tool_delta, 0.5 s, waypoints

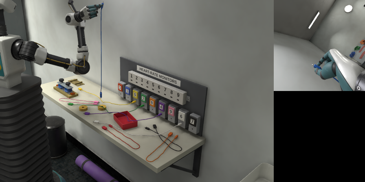R -213 252 1813, 95 -26 16, 9 -27 -96, 1, tips 16 36 124, 16 58 125, 7 45 63, -10 44 55, -22 42 51. Base. Camera 1829, 0 41 91, 100 -1 0

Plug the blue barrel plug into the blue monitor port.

R503497498500500500499t502512496i502487495m500500500r500499500l500500500
